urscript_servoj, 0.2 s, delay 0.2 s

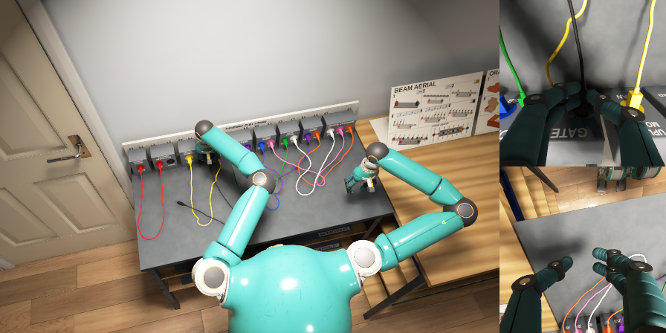R joints 121 104 -82 124 112 -92 -42, 382 -327 144, -1 1 -100, 0 100 1, 27, tips 0 -22 145, 12 22 147, -12 22 147. L joints 135 -11 119 81 -97 -81 -129, 612 226 73, 12 1 -99, -4 100 1, 6, tips 0 13 145, 12 -11 146, -12 -10 146. Torso joints 409. Base. Camera -244 175 1384, 52 -8 -85, -11 -99 2
servoj([2.1201, 1.8089, -1.4263, 2.1728, 1.9610, -1.6057, -0.7395]) # right
rq_move(201) # right
set_thumb([0.000, -0.022, 0.145]) # right
set_index([0.012, 0.022, 0.147]) # right
set_middle([-0.012, 0.022, 0.147]) # right
servoj([2.3571, -0.1848, 2.0755, 1.4164, -1.6919, -1.4173, -2.2514]) # left
rq_move(243) # left
set_thumb([0.000, 0.013, 0.145]) # left
set_index([0.012, -0.011, 0.146]) # left
set_middle([-0.012, -0.010, 0.146]) # left
set_torso([0.409])
set_base([0.000, 0.000, 0.0000])

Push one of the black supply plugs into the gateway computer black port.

servoj([2.1197, 1.8074, -1.4267, 2.1714, 1.9607, -1.6056, -0.7397]) # right
rq_move(200) # right
set_thumb([0.000, -0.023, 0.145]) # right
set_index([0.012, 0.021, 0.147]) # right
servoj([2.3450, -0.1681, 2.0698, 1.3787, -1.6927, -1.4188, -2.2339]) # left
rq_move(255) # left
set_thumb([0.000, -0.004, 0.137]) # left
set_index([0.012, 0.003, 0.140]) # left
set_middle([-0.012, 0.004, 0.140]) # left
set_base([0.000, 0.000, -0.0002])
